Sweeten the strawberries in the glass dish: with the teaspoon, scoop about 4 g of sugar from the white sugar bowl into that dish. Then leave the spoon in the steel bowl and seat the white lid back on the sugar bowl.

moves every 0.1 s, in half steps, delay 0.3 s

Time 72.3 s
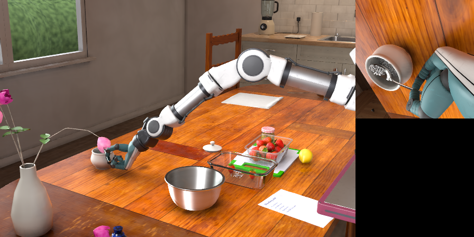C517 R437648621400506501506597522000t518537606i519550608m507545562r490543555e562561598

hold
hold
hold
hold
R502498499500498500500
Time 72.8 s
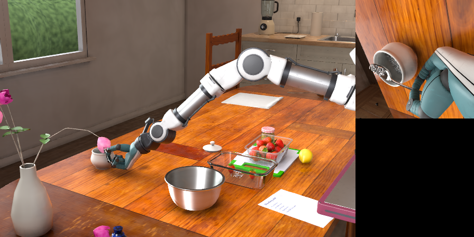C517 R437647621400501497500594533000t518537606i519550608m507545562r490543555e562561600

hold
R502498499
hold
hold
hold
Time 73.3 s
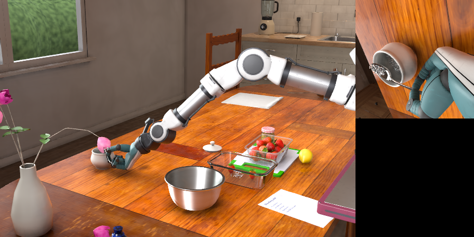C517 R437647621400501497500594533000t518537606i519550608m507545562r490543555e562561601

hold
hold
hold
R502478493508502501500
R502456487517504501500
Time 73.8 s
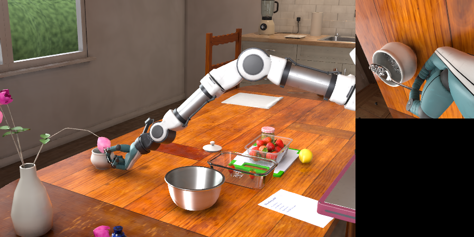C517 R437647621400501497500594533000t518537606i519550608m507545562r490543555e562561601

R508436485517500504500t500506497
R519430491511498504500t500505497
R529428496506496500500t500506497i501494497
R533426489502492499500t500505497i501495497
R541428496500492500500e541430523
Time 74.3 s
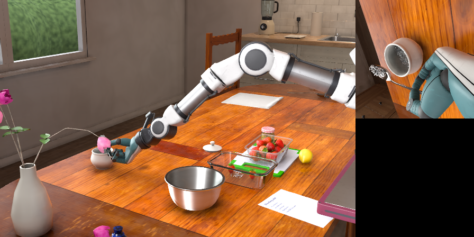C517 R439639620400500497499591542000t518538606i519550608m507545562r490543555e562555594

R548438498500490500500e545436530
R559448494500488500500
R570462495499486498500t500506497i501494496
R584478493499484498500t501507497i502493496
R594488492499482498500t501509496i502492495
